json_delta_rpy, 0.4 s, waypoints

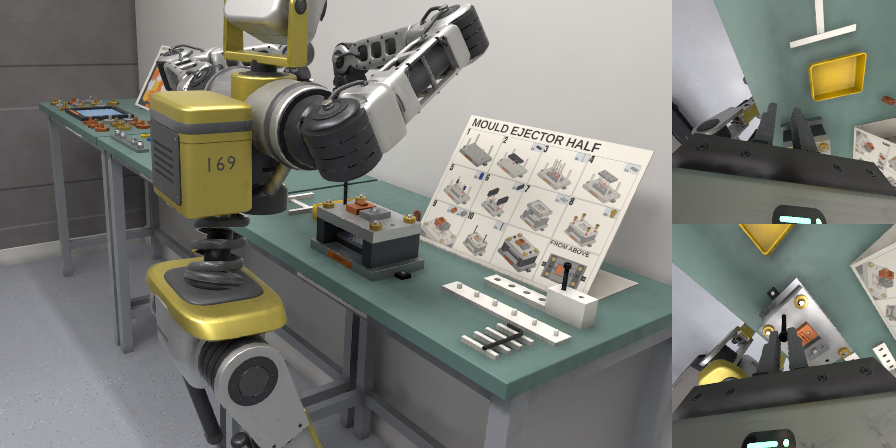R 296 141 179, 0 0 -100, 90 -44 0, 12. L 262 301 177, 1 0 -100, 92 -39 1, 21. Base. Camera -422 -959 488, 51 80 -32, 85 -52 4

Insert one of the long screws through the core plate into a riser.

{"right": {"position": {"x": 0.2, "y": 0.0, "z": -40.1}, "grip": 0.00}, "base": {"forward": -0.2, "left": 0.0, "turn_left": 0.0}}
